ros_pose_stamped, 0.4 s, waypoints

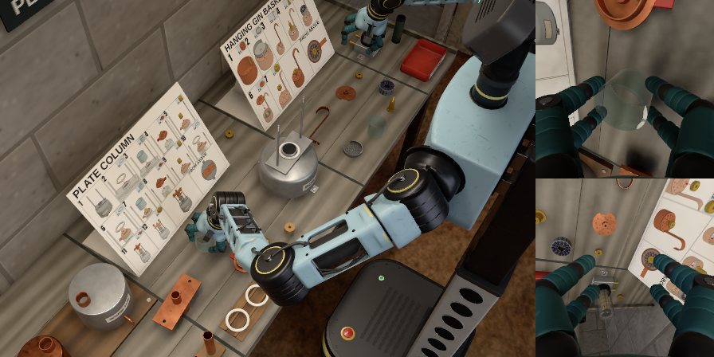R 469 -351 244, 32 -9 -94, 90 34 27, 58, tips 19 -37 131, 19 37 131, -19 37 131, -19 -37 131. L 528 315 33, 35 6 -93, -92 -16 -35, 39, tips 19 28 130, 19 -27 130, -19 -28 131, -19 29 131. Base. Camera -19 843 1358, 32 -48 -82, -83 -56 0
right_pose: {position: {x: 0.4691, y: -0.3508, z: 0.2441}, orientation: {x: 0.571, y: 0.804, z: 0.054, w: 0.158}}
right_gripper: {position: 0.0576}
right_thumb: {thumb_x: 0.0186, thumb_y: -0.0372, thumb_z: 0.1308}
right_index: {index_x: 0.0186, index_y: 0.0366, index_z: 0.1309}
right_middle: {middle_x: -0.0186, middle_y: 0.0368, middle_z: 0.1308}
right_ring: {ring_x: -0.0186, ring_y: -0.0366, ring_z: 0.1309}
left_pose: {position: {x: 0.5277, y: 0.3145, z: 0.0327}, orientation: {x: -0.753, y: 0.633, z: -0.116, w: 0.138}}
left_gripper: {position: 0.0390}
left_thumb: {thumb_x: 0.0190, thumb_y: 0.0278, thumb_z: 0.1300}
left_index: {index_x: 0.0186, index_y: -0.0274, index_z: 0.1304}
left_middle: {middle_x: -0.0186, middle_y: -0.0280, middle_z: 0.1306}
left_ring: {ring_x: -0.0186, ring_y: 0.0288, ring_z: 0.1308}
base: {forward: 0.0000, left: 0.0000, turn_left: 0.000}

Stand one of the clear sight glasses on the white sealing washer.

right_pose: {position: {x: 0.4691, y: -0.3507, z: 0.2441}, orientation: {x: 0.571, y: 0.804, z: 0.054, w: 0.158}}
right_gripper: {position: 0.0581}
right_thumb: {thumb_x: 0.0186, thumb_y: -0.0374, thumb_z: 0.1308}
right_index: {index_x: 0.0186, index_y: 0.0372, index_z: 0.1309}
right_middle: {middle_x: -0.0186, middle_y: 0.0371, middle_z: 0.1308}
right_ring: {ring_x: -0.0186, ring_y: -0.0372, ring_z: 0.1309}
left_pose: {position: {x: 0.5282, y: 0.3133, z: 0.0639}, orientation: {x: -0.751, y: 0.635, z: -0.116, w: 0.138}}
left_gripper: {position: 0.0246}
left_thumb: {thumb_x: 0.0188, thumb_y: 0.0224, thumb_z: 0.1288}
left_index: {index_x: 0.0186, index_y: -0.0181, index_z: 0.1283}
left_middle: {middle_x: -0.0186, middle_y: -0.0173, middle_z: 0.1282}
left_ring: {ring_x: -0.0186, ring_y: 0.0177, ring_z: 0.1282}
base: {forward: 0.0001, left: 0.0000, turn_left: 0.000}
